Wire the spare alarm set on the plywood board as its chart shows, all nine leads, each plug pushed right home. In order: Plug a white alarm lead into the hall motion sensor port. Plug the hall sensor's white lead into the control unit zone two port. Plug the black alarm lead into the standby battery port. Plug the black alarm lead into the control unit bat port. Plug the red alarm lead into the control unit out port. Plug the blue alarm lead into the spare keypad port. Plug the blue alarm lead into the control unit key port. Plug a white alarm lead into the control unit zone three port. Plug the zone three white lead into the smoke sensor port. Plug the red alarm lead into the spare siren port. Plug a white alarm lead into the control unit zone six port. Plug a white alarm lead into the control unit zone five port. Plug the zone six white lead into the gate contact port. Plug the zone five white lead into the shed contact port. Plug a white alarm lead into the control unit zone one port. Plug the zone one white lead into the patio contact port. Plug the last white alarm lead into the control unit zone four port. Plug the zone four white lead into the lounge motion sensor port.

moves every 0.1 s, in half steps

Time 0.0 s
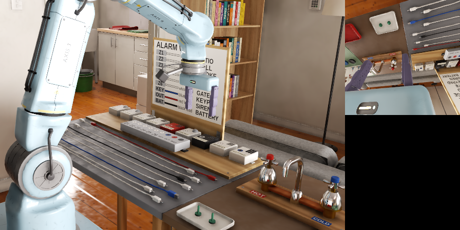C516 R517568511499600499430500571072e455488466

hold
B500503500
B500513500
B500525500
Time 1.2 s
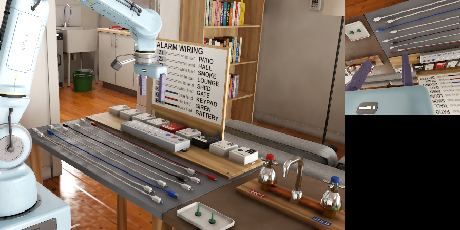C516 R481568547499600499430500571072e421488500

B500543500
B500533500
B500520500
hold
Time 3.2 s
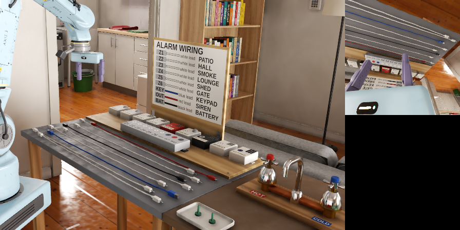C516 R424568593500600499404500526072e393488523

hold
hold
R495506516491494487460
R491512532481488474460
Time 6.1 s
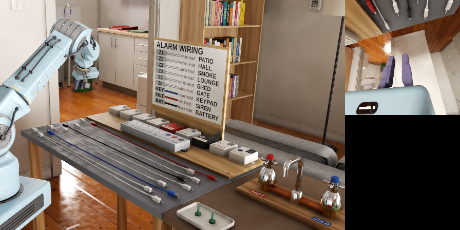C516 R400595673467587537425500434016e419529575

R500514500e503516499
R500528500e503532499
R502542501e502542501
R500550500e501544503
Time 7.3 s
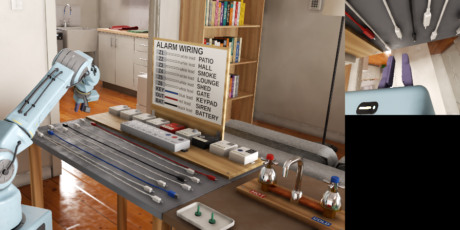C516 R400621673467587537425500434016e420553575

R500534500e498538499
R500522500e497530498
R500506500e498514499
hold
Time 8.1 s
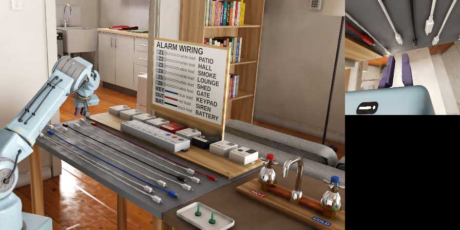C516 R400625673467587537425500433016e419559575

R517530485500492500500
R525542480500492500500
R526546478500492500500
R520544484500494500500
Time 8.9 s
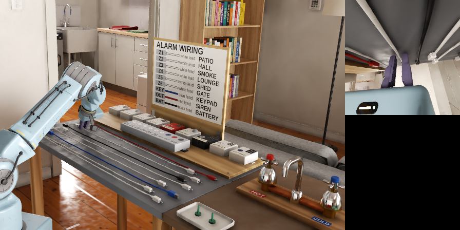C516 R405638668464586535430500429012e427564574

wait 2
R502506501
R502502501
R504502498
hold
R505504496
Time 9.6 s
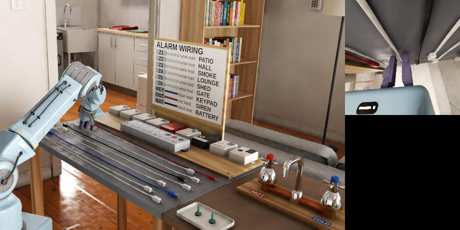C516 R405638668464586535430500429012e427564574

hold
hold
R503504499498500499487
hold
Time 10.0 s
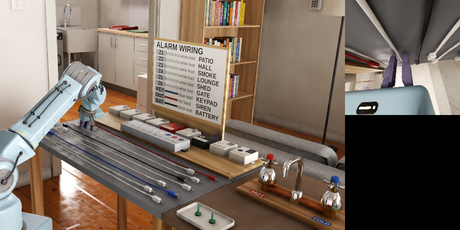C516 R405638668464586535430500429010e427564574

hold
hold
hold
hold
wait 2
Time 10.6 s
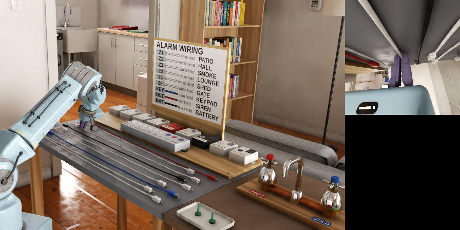C516 R405638668464586535430500429003e427564574

R504482498
R504458500502498497500
R501434506506494490500
R501424513511490483500
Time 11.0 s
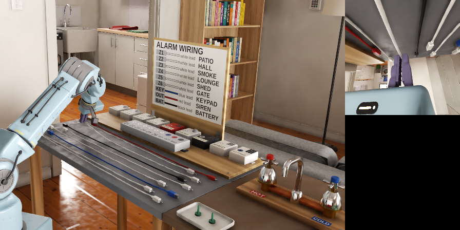C516 R406628669468587537432506427003e426560572

R503416518514484474500
R504416524518480469500
R506420528520476461500
R508426531521472456500
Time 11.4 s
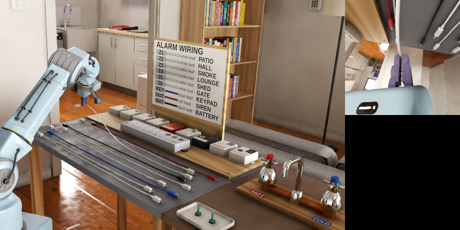C516 R408611674484588545450532419003e418553570

R506442532519472455500
R507456533518474452500
R507468533517474451500
R509474534516474449500
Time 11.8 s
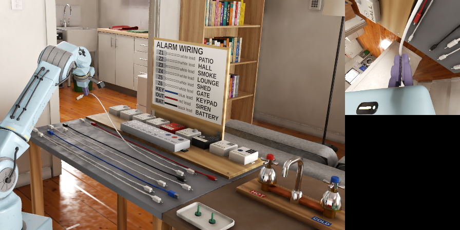C516 R409601681504584555484555418003e410550572

R511482535513474449500
R508486536511476450500
R508492536507476448500
R506492535507478445500
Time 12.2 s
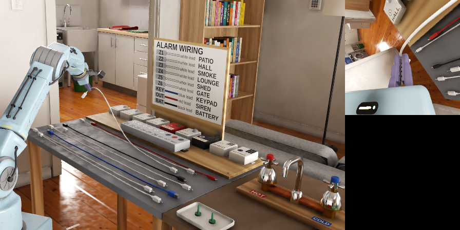C516 R411599689524574563522559422003e402552575

R508496536507480445500
R510496537504480446500
R512498536502482444500
R512500536500484443500
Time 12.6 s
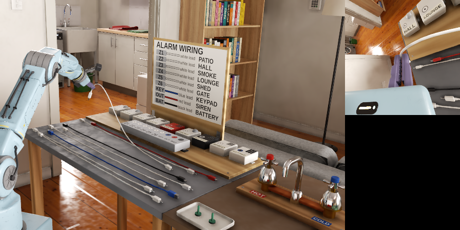C516 R414598697542558570555544429003e394556580

R513502539498484444500
R518508542497486446500
R530520550497490446500
R538534555497492448500
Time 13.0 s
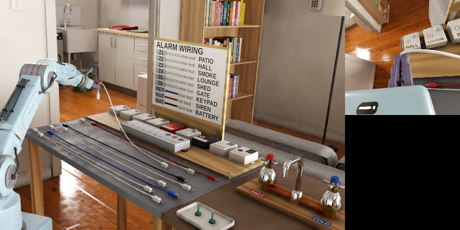C516 R419601707556540573574515435003e388567588

R537536547497494460500
R531528534498496470500
R517516518498498485500
hold
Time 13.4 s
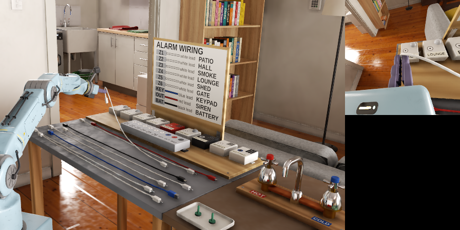C516 R424607713560531574578499437003e388582595

R501498498
hold
hold
hold
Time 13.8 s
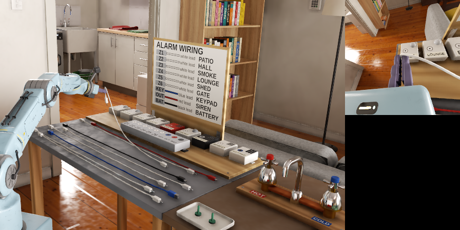C516 R424606713560531574578500437003e388582594

hold
R511500512507490497500
R522500521510478495500
R529504525513474491500
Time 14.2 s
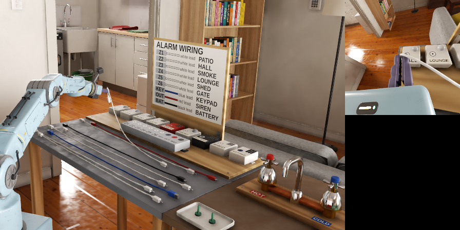C516 R428606716553526581583501445003e390582594

R524502525515474491500e532514502
R524506525514476492500e537524505
R523508524512480493500
R517512522512482493500
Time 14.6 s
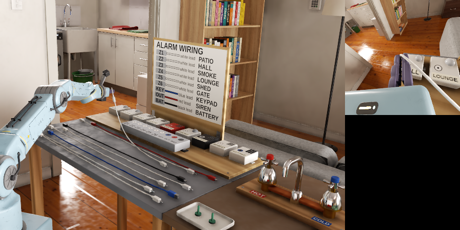C516 R432608721540515590591500459003e397587595

R515516517512486493500
R511514512
R503512507
R501506503
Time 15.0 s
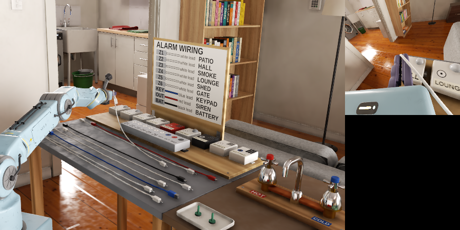C516 R434611723536510593593500464003e400594597

hold
R500500500
hold
hold
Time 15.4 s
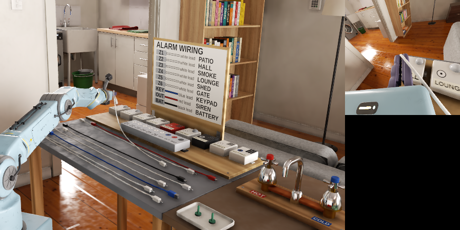C516 R434611724536510593593500464003e400594597

hold
R502504504
R502506508
R500510507
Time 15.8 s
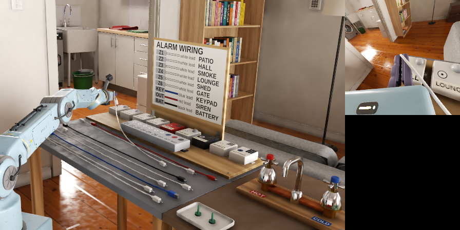C516 R435612725536510593593500464003e400597597

R500508504
R501506503
R501508503
hold
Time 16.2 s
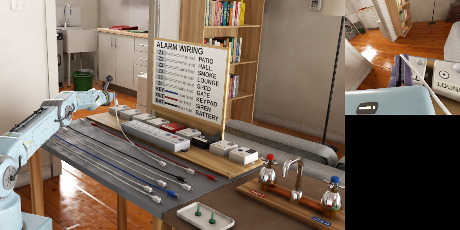C516 R435613725536510593593500464003e400600598

R502506501
hold
hold
R503504502501500498500
R505504503504500498500
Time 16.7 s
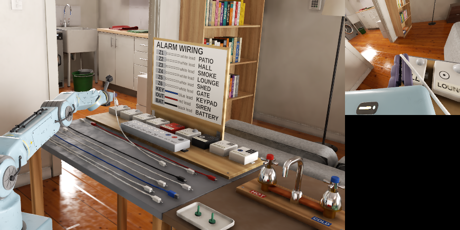C516 R435613725536509593593500464003e400601598

R508504503504500498500
R506504502504500498500
R505504503506500499500
R505506503506500499500
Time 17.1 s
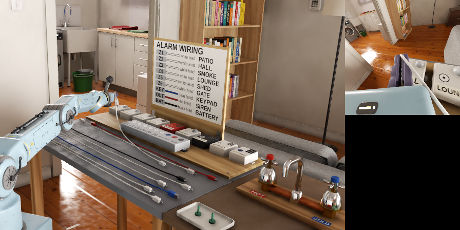C516 R436613726536504593593500464003e401605598

R503510502
R502514501
R502518501
R502520501
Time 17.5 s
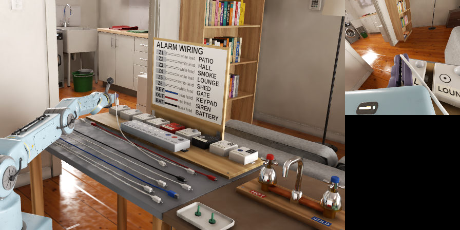C516 R436614726536503593593500464003e402609599

R500522500
R500522500
R500524500
R500524500
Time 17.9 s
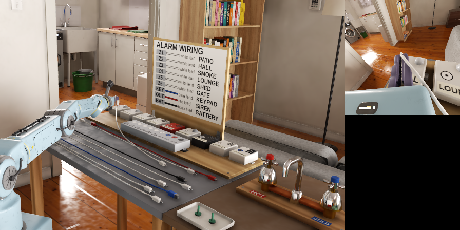C516 R437617726536503593593500464003e402610599

R499522502
R500520500
R502518501
R500514500
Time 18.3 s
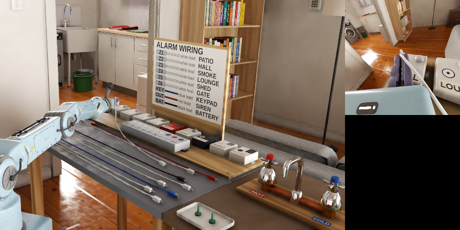C516 R436620726536502593593500464002e402612599

hold
R500510500
hold
hold
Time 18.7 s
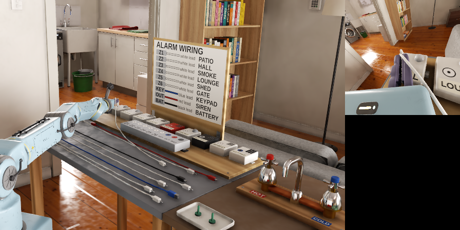C516 R436620726536502593593500464002e402612599

R500512500
R500516500
hold
hold
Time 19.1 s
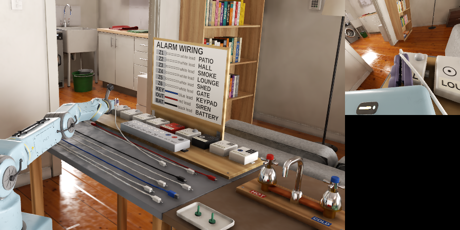C516 R436621726536502593593500464002e402612599

hold
R500510500497500501540
R500508500497500501540
R500506500498500499540
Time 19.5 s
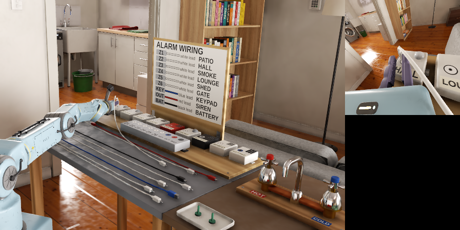C516 R436622726536503593593500464020e402612599

R500498500500500500540
R500500500500500500540
R500500500500500500531
R500498500
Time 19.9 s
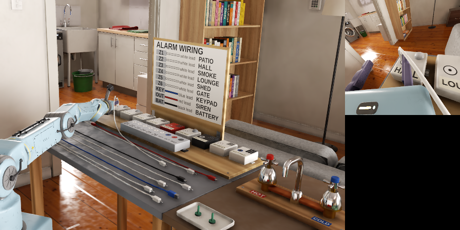C516 R436622726536503593593500464072e402612599

hold
R497500498
R491498492
R484494488500502500500e471440498
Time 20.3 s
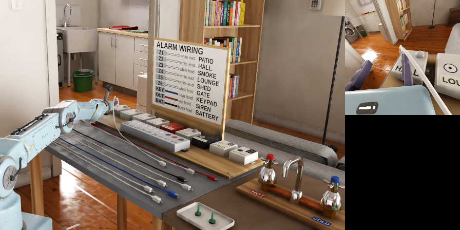C516 R435622725537503593593500463072e401608599

R477494488499506502500
R468496491499510502500
R464492496499512502500
R463482498498512499500
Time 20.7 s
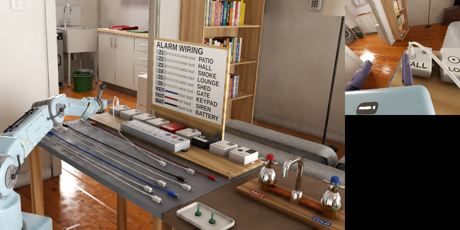C516 R428620724543504590590500457072e392601599

R466466497498510499500
R474446496500508500500
R488432492500510500500
R511428490500514500500
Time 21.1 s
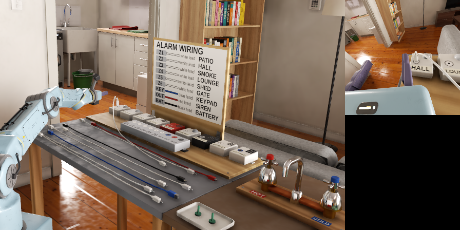C516 R424608723550504587587499450072e387595598

R537430486502514501500
R564448481500512500500
R581470478501506498500
R594492479
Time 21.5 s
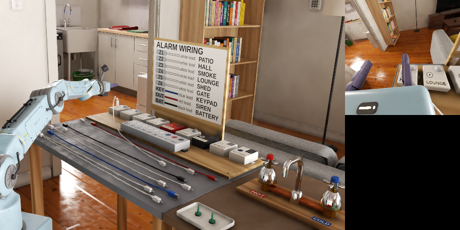C516 R439598718556503583583500444072e393589597

R596504483
R578526493
R546552506
R519560515
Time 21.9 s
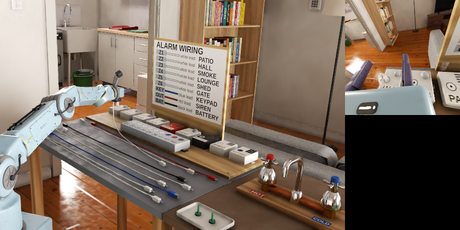C516 R453606718556503583583500444072e402595597

R505546510500502500500
R503526502
R499510502
hold
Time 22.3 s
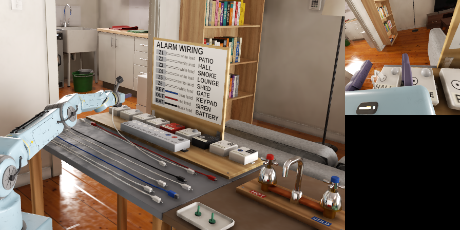C516 R453611719556503583583500444072e404603598

hold
hold
R498508499
R498518499
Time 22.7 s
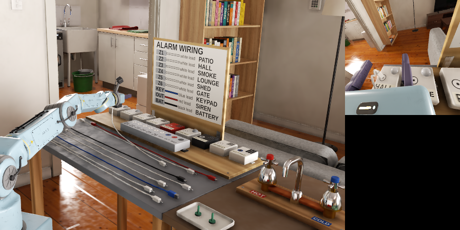C516 R453612719556503583583500444072e403603598

R500520500
R502520501
R500516500
R500516500
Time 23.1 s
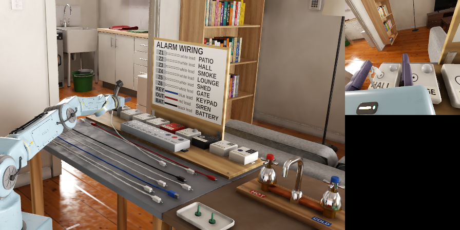C516 R453615719556503583583500444072e403605598

R501516503
R502520504
R503522502
R501526503
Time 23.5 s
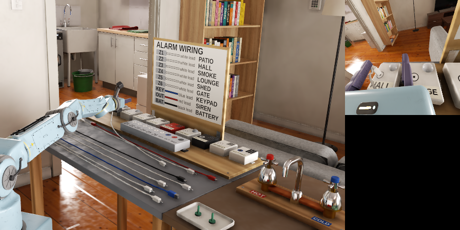C516 R453617719556502583583502444072e404608598

R501532503
R500534500
R500536500
R501536503
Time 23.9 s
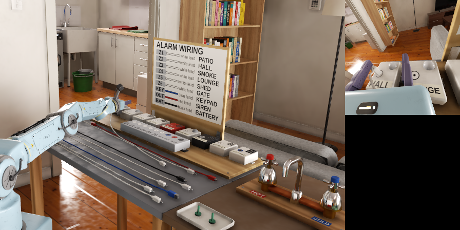C516 R453619719556501583583504444071e404611598

R502532501
R502532501
hold
hold
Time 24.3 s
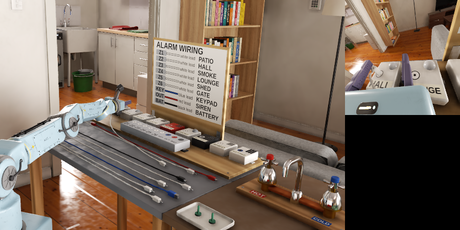C516 R453619719556501583583505444071e405613598

R501516498
R501498498
R500476496
R498458492
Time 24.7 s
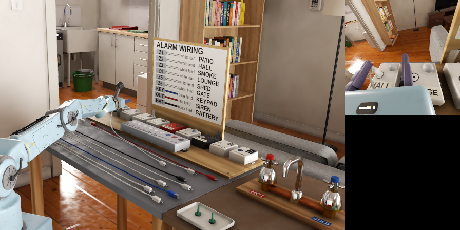C516 R454616719556503583583502444072e404608598

R494440480492504497500e479402489
R492438464491506504500
R487446446483510513500
R484460433474512519500
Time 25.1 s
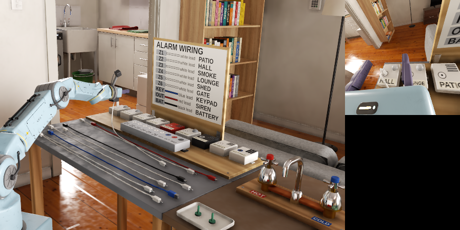C516 R451603710560514579580500440072e398584594

R484470433474512522500
R483480444477512518500
R489492469484508511500
hold
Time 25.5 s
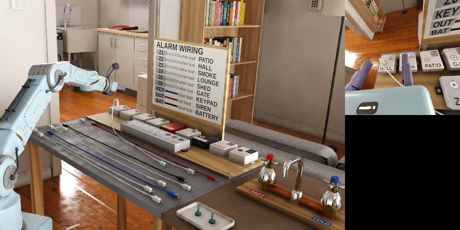C516 R448599700562531572576499435072e396566586

hold
hold
R506504483508508517460
R515506465516516534460
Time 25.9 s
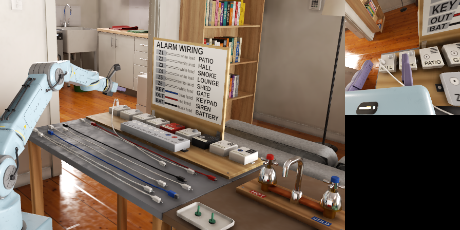C516 R449600698563533570572509431065e397565586

R521506449520524546460
R522510443523530553460
R524510440527534555471
R524510440527536555500
